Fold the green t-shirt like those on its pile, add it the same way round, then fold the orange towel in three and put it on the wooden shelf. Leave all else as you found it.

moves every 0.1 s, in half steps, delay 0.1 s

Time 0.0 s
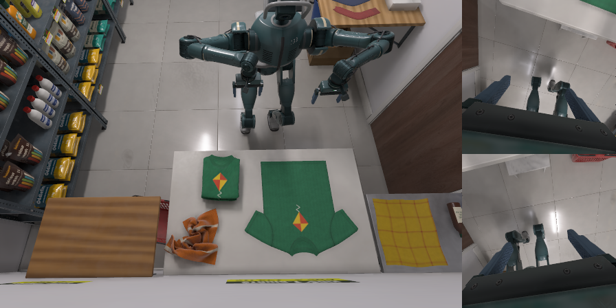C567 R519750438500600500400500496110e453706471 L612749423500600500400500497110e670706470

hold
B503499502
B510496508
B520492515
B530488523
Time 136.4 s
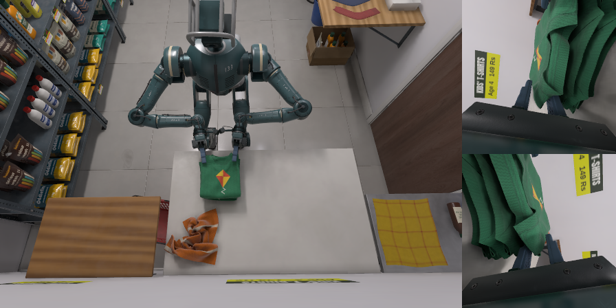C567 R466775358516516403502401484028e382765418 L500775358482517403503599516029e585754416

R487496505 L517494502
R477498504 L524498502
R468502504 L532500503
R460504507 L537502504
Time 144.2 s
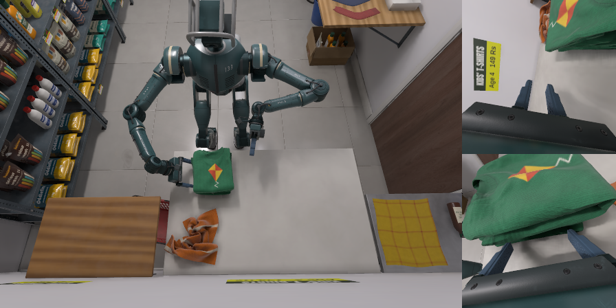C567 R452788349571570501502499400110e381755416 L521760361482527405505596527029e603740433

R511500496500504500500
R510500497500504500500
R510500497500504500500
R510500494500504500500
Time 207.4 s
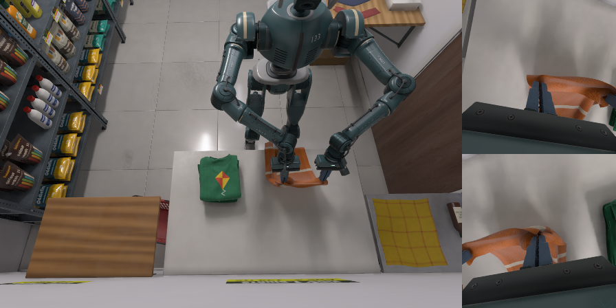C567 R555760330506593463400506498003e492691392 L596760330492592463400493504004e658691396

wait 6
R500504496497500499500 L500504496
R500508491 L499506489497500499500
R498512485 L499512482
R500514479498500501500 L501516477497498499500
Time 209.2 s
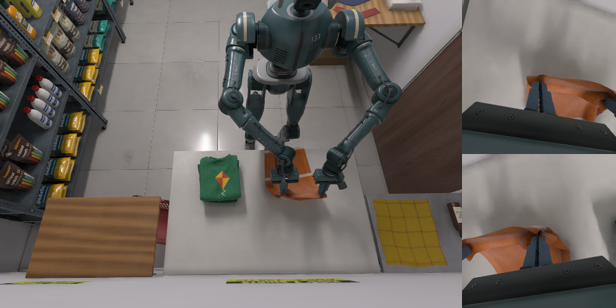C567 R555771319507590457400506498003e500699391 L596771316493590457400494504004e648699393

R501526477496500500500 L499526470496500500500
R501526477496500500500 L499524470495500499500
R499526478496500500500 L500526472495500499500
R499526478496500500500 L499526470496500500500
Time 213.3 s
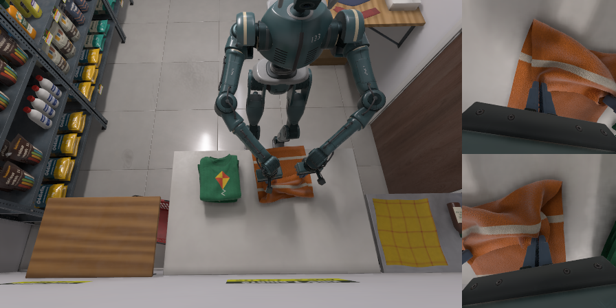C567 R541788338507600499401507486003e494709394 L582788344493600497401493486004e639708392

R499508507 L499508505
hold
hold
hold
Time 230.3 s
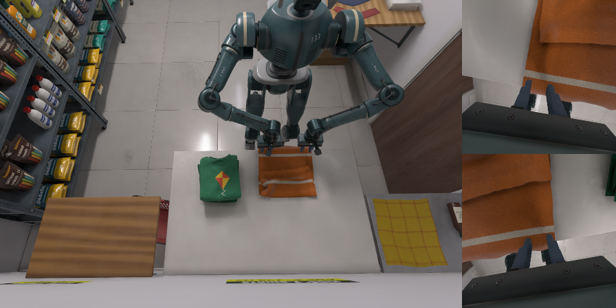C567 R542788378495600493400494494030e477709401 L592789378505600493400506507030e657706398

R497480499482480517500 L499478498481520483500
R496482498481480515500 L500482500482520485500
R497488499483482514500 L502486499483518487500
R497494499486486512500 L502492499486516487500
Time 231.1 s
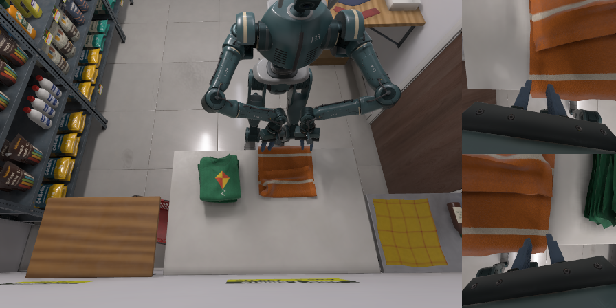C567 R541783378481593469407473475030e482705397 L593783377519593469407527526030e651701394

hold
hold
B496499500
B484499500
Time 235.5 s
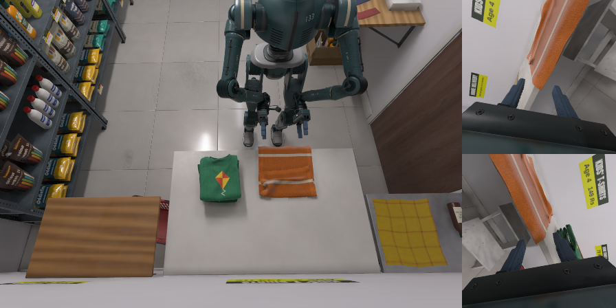C567 R541792399500520402483403481056e496726429 L593792399499520402484597520056e638726428

R501508497484482516500e486520515 L500508496480520486500e513520515
R499510498485482513500e484520516 L499508498483518487500e515518514
R498508497486484512500e486516515 L498506497486514487500e515516514
R499506498489490509500e488512511 L501506497490510490500
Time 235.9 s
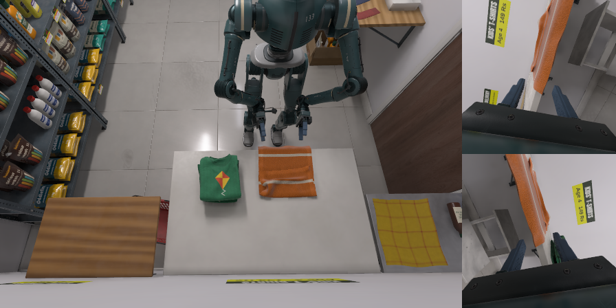C567 R541794398512508401496400492056e493731432 L592794398487507401496600508056e641730431

R501504497492492507500 L501504497493508495500e511508507
Re493504504
L500500500
R498500501
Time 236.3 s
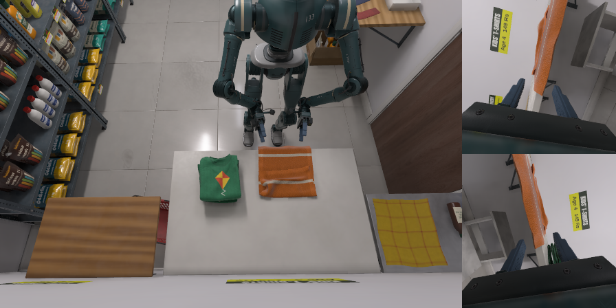C567 R541794398517503401501400497056e491733434 L593794398482503402500600503056e643732433

L500500500
hold
R501500497 L500502496499500498500
R502502492499500498500e494506506 L501502490e508504507
R501502486497500499500e492508509 L501502486498500501500e515506510
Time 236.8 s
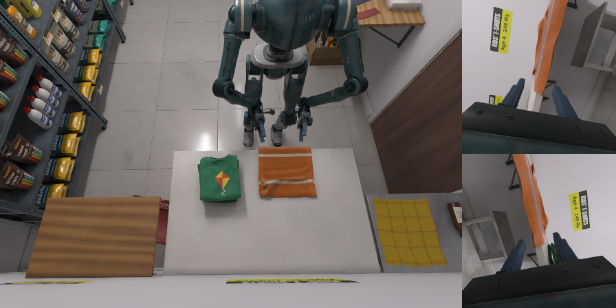C567 R541795398517504401501400496056e491733434 L592795397482503402501600503056e643732433

R501504481e493508508 L504504482498500501500e512508509
R501502477497500499500e495508507 L502504478497500499500e512508509
R499502473496500500500e497506506 L500502472496500500500e514510513
R499502473e496504505 L502502471e516508512
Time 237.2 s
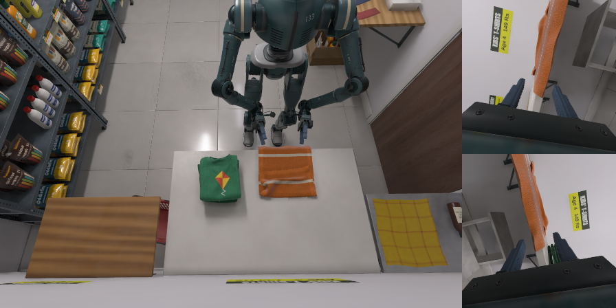C567 R542795394517501401500400499056e489734436 L593795393482502402501600502056e646734435

R501500474e495502503 L501502474e515506510
R500500475e493502504 L500500475e512504509
R499500478e494502506 L500500479e508502507
R498500485e494504506 L500500484e507502505
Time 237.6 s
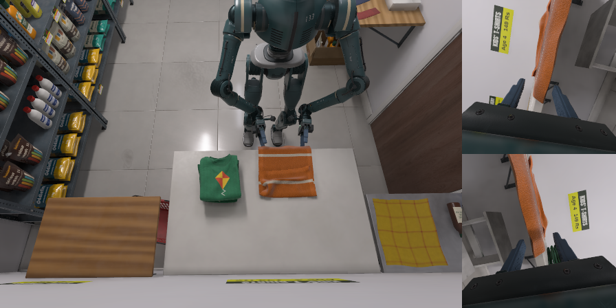C567 R541795388517500401500400500056e488735437 L593795387482500402500600500056e649736438

R499500489e494504506 L499500489e507504505
hold
hold
L500500500
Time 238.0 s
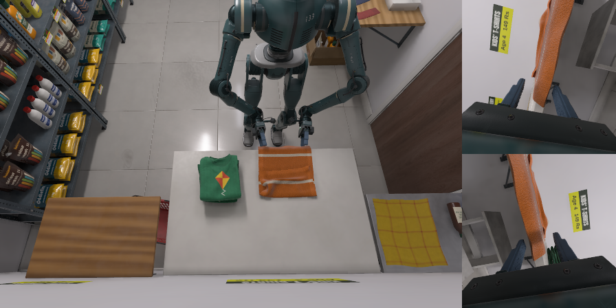C567 R541795385517500401500400500056e487736438 L593795385482500402500600500056e650737439

hold
hold
hold
R502500499
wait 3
R501500502499500498495 L500500500500502500495
Re492506509 L500498500e508504507
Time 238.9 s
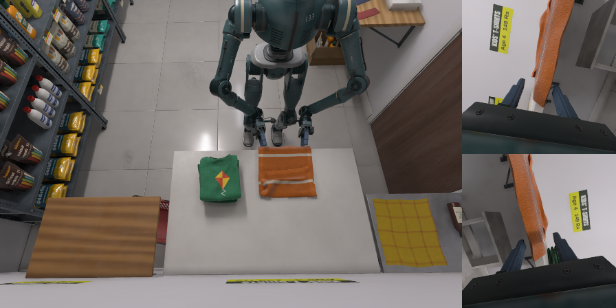C567 R542795385517500401500400500056e487736438 L593795385482500402500600500056e650736439

R500498500500500500495 L501496502500500500495e513506511
R498496501e487504510 Le511506512
R499496503500500500495e485506511 L499496503500500500495
R499498503e487506510 L499496503e509506508
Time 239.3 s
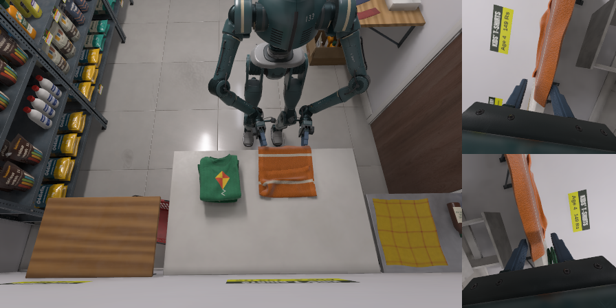C567 R542794385517500401500400500043e485737440 L593795385482500402500600500043e652737440

R501498502500500500495e492506509 L501496502500500500495e511506512
R498498501e492504509 Le509506511
R498498501500500500495 L500498500498500501495
R500500500
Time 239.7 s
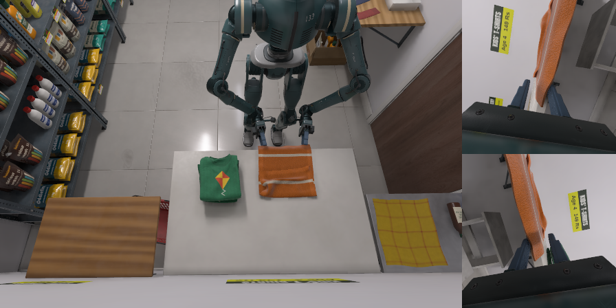C567 R541794386516500401500400500033e483738442 L593794385482500402500600500033e654738442

R502500499500500500495 L500500500500500500495
hold
R500500500500500500495 L500500500500500500495
hold
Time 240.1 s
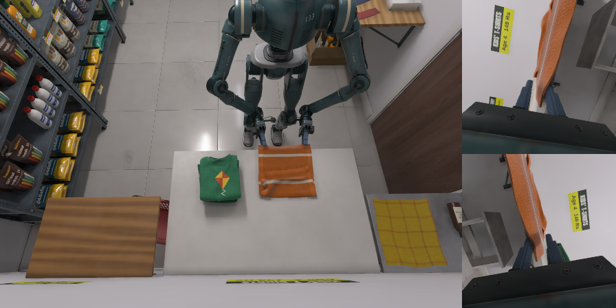C567 R542794386517500401500400500023e483738442 L593794385482500402500600500023e654739443

R500500500500500500495 L500500500500500500495
hold
R500500500500500500495 L500500500500500500495
hold
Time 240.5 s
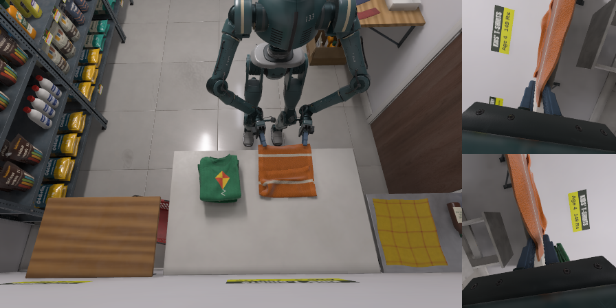C567 R542794386517500401500400500013e483738442 L593794385482500402500600500013e654739443

R500500500500500500497 L500500500500500500497
hold
R500500500500500500497 L500500500500500500497
hold
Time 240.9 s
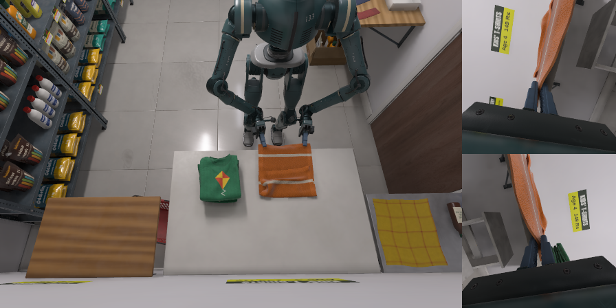C567 R542794386517500401500400500005e483738442 L593794385482500402500600500004e654739443

R500500500500500500497
hold
hold
R499500507502500499500 L499500507502500499500
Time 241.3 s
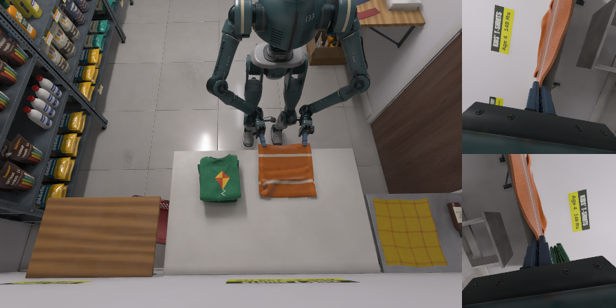C567 R542794386517500401500400500003e483738442 L593794385482500402500600500003e654739443

R499498514504500500500e484502512 L499498514506500499500
R499496523508500502505e473504518 L501496522509500500500
R501496530511500503500e473498513 L501496530511500499500
R501494534513500502500 L499494535514500497500
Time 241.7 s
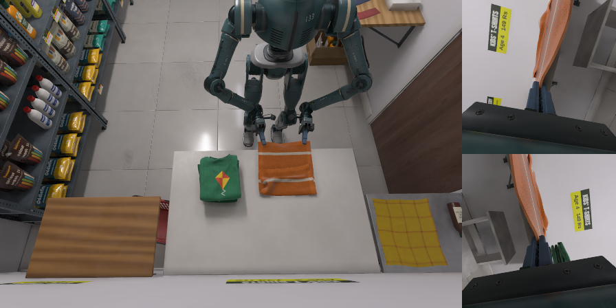C567 R541793390517505401500400495003e480739444 L593793389482505402501600505003e656738443

R501492538514500501500 L501492538516500496500
R500490541515500503500 L502490540514500497500
R500490541515500503500 L502490540515500498500
R499490539518500504500 L500490541519500496500e519486501
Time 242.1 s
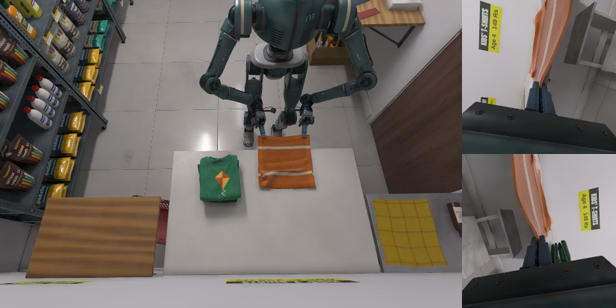C567 R542792398516516403502401484003e475737446 L593792398482517403503599516003e661736444

R501490538521500504500 L499490539520500495500e515484498
R501490538523500503500 L501490538523500496500e517484502
R501490538523500503500 L501488538523500496500e517484502
R499488539523500503500 L499488539522500494500
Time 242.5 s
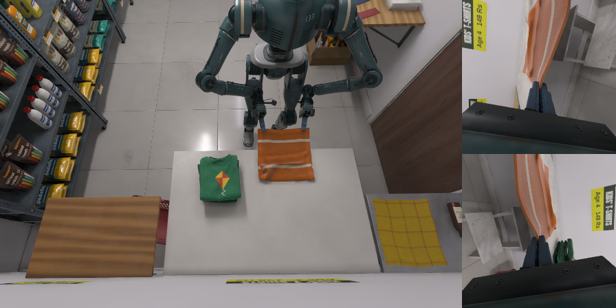C567 R542789407516532407505405468003e470734446 L593789407483533407506594532003e665732445

R501488538523500503500e486484496 L499488539522500494500
R501488534520500503500 L502488536521500497500
R501490530518500504500 L502490529517500497500
R499492523515500503500 L500492521512500498500
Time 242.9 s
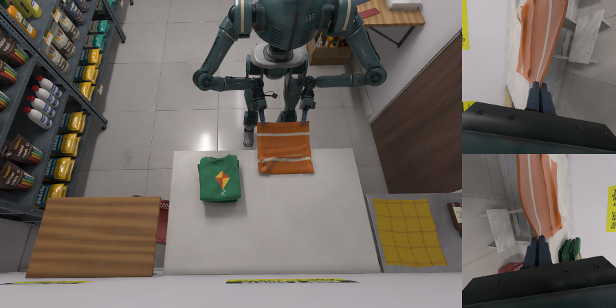C567 R542787415515547413508412453003e467731446 L593786415484548414509588547003e669730445

R500494516510500501500 L499494514510500497500
L500496509506500499500
hold
R500500500
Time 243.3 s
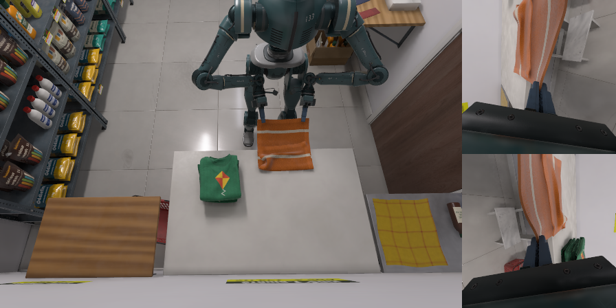C567 R542786418515553416509415448003e466730447 L593785418484553417510585553003e670729445

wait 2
R501492502503500501500 L500494500502500499500
R501484502507500501500 L498484501504500500500
R501474502510500501500 L499476503508498498500
R502468499513502502500 L500470500511498499500e504478486
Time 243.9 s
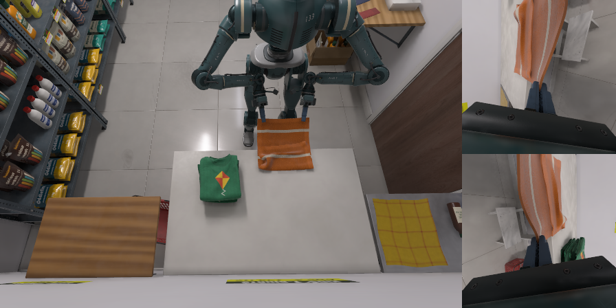C567 R542784419514555417509416446003e465729446 L593784418484555418510584554003e670728445

R500466488514502504500 L500466488512500498500
R499466478514500504500e494462481 L501464477514500497500
R499466466514500501500e491454480 L499466466514500497500
R499470457514500501500 L500470459514500497500
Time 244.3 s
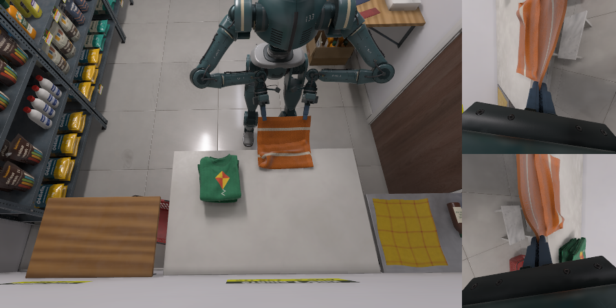C567 R542776416513563423511422438003e464723443 L593776416486562423511578561003e672721442

R498474455515500503500 L499476457515500498500
R498476455515500503500 L500478456515500498500
R499480457515500503500 L500478456516500496500
R499482454515502503500 L499480454516500496500
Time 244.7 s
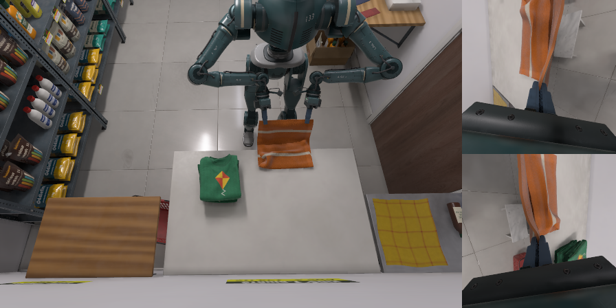C567 R542770407512571431512430430003e463714440 L593771406487571431513571570003e673713439

R498482453517500502500 L499482454515500498500
R498484453517500502500 L499486454515500498500
R498490453515500503500e509468483 L499490454516500496500
R499496454515500503500 L499494454517500497500
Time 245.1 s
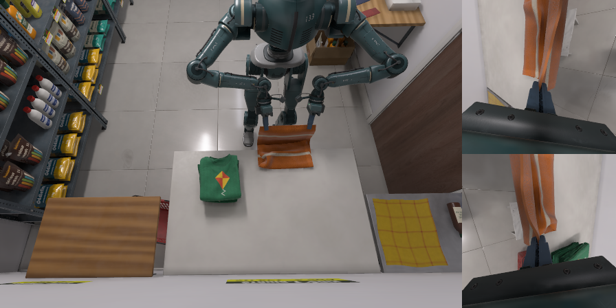C567 R542766397510579440513439422003e463707437 L593767396489579439514562577003e672706436

R499502454520500503500 L498500453519500496500
R499506454522500502500 L501508453522500494500e476478479
R498512453523500503500 L498512453523500496500e471482477
R497518454523500503500 L498518453523498496500
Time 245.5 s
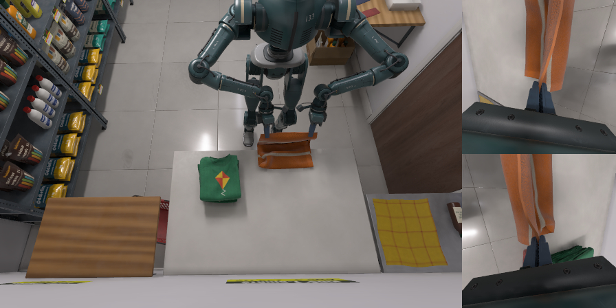C567 R542767386508587452515451414003e467702433 L593767386491587452516549586003e668701432

R500522456523500503500 L500522456521498497500
R500524459521500504500 L500524459521500497500
R498526464521500504500 L501526465522500494500
R498530469523500503500 L500528468522500494500
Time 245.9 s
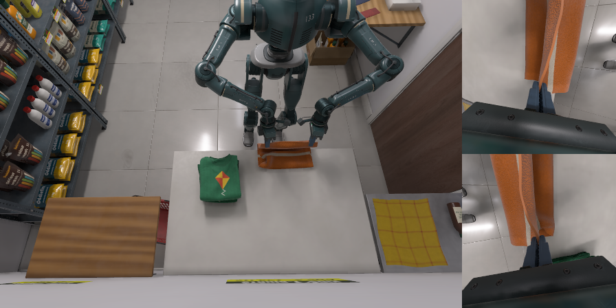C567 R542771376505594468516467407003e474702428 L593771376494594467516533593003e661701428

R498534471520502503500 L499534470520500495500
R500538475520502503500 L500538475519500496500
R500538479518500504500 L500536479517500497500
R498534485515500503500 L500534484515500498500
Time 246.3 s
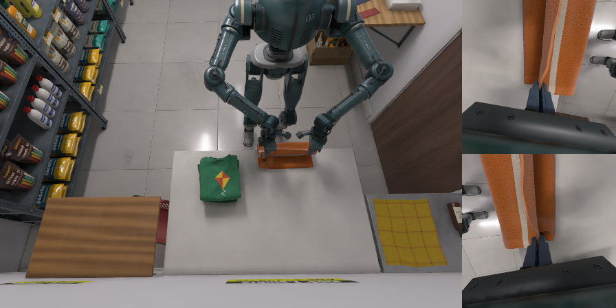C567 R542779370503599483516483403003e484706425 L593778369497598483517517597003e651704424

R500528491511500503500 L500528488512500498500
R501520493507500501500 L499520494508500498500
L501510497
L502502499
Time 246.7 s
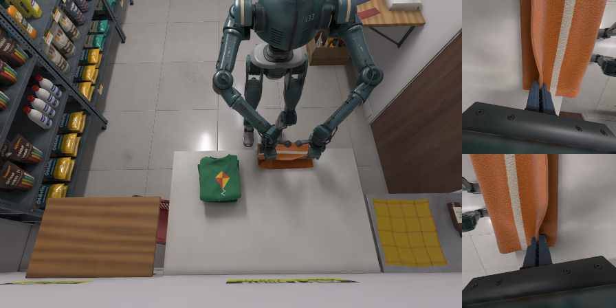C567 R542785367502600493516493402003e491710423 L593785366498600493518508598003e644708422

hold
R498500501501500502500
hold
R500500500
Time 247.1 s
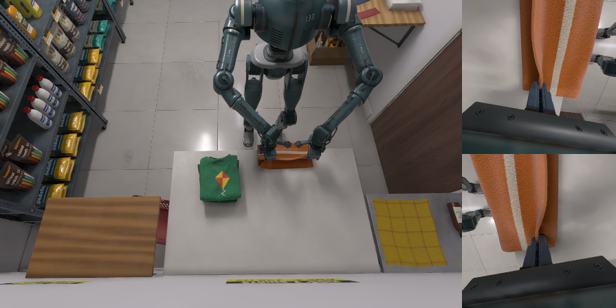C567 R541785367501600493516493402003e492710423 L593785366498600492518508598003e644708422

hold
R500500500500500500540 L500500500502500499540
R500500500500500500540 L500500500502500499540
R500500500500500500540 L498500501500500500540
R500500500500500500540 L498500501500500500540
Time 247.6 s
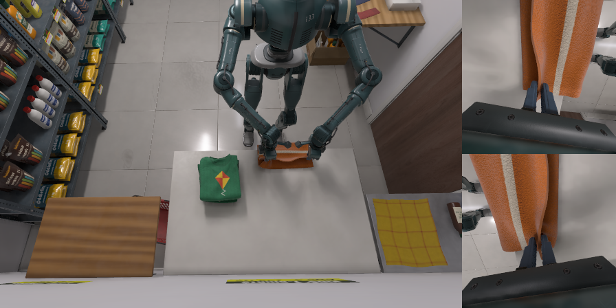C567 R541785367501600493516493402016e492710423 L593785366499600493518507598014e644708422

R500500500500500500535 L500500500500500500537
hold
hold
hold
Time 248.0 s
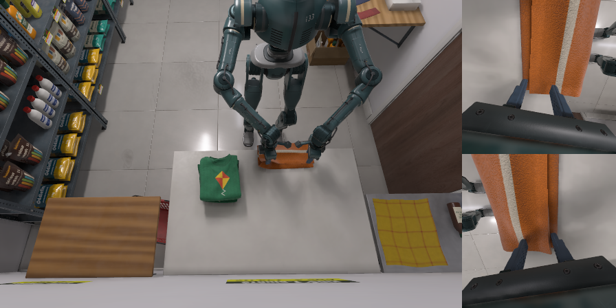C567 R541785367501600493516493402052e492710423 L593785366499600493518507598050e644708422

hold
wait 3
R500498500 L500498500
R501488497497500499500 L501488497498500501500
R500476496495500499500e489480497 L501478497496500500500
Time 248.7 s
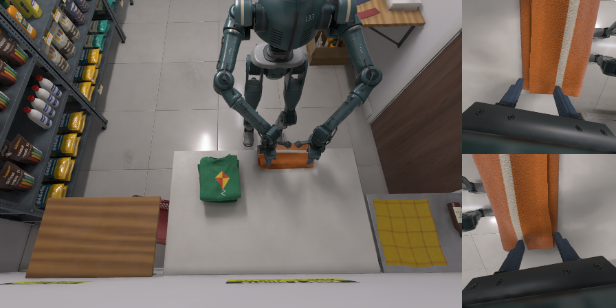C567 R542785367501600493517493402060e492710423 L593785366499600493518507598060e644708422

R498470497490500499500 L501470497491500500500
R498470497486500499500 L500468500487500501500e523474501
R500476504477500497500 L499474507479500503500
R501482513472500495500 L501484513471500505500
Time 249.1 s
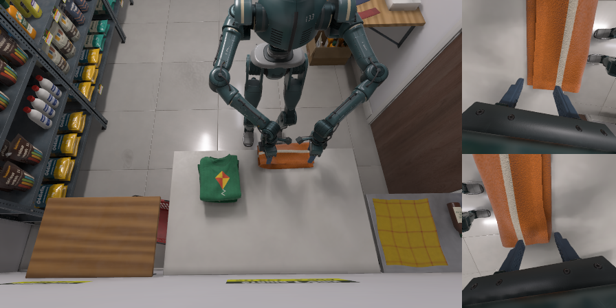C567 R541779366502599484516483403060e487706424 L593778366498599484518516597060e648704422

R499486523469500494500 L502488524469502506500
R499488531468498495500 L502488531469502506500
R500492537468498495500 L500490537469500506500
R502494540469500494500 L500494541469500506500
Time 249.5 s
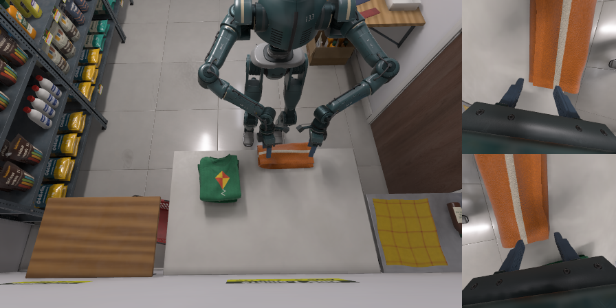C567 R541775372507592460516460410060e476704428 L593775372494592461517540590060e659702427

R502496540469500494500 L500496541469500506500
R501496538468500495500 L501498538467500507500
R501500538468500495500 L502500536467500507500
R501502534468500495500 L501502534469500506500
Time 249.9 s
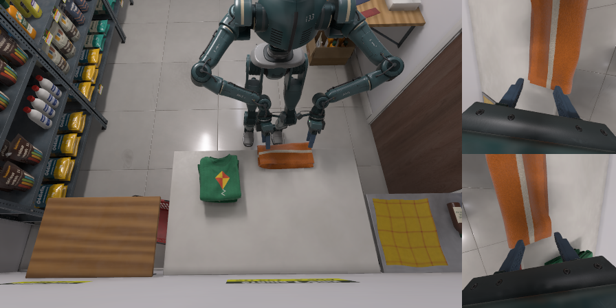C567 R541774381510579439513439422060e468708433 L593775381489579440515561578060e667706432

R500506537468500495500 L499506535469500506500
R501510538468500495500e491538524 L500510537467500507500e510538522
R501514538468500495500 L501512538466500505500
R501518538468500495500 L501516538468500504500
